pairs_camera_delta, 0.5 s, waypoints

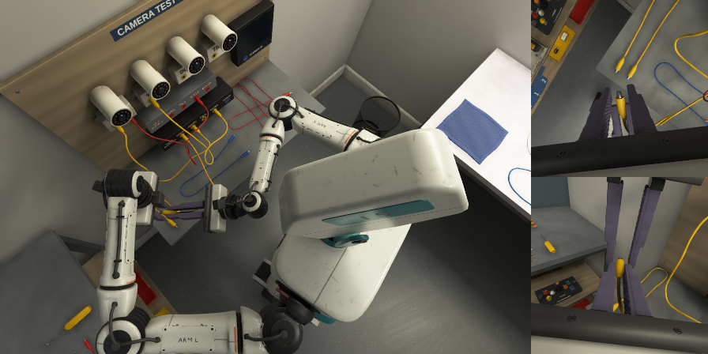R -275 105 853, -95 11 28, -1 -94 34, 12. L -306 102 846, -4 34 94, 1 -94 34, 26. Base. Camera 1038, 4 -34 -94

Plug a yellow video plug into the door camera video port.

R: position x=+5 y=-9 z=-3 rotation rx=-0.1 ry=+0.4 rz=+1.2 grip=-12 | L: position x=+14 y=+0 z=-41 rotation rx=+0.1 ry=+0.0 rz=+0.0
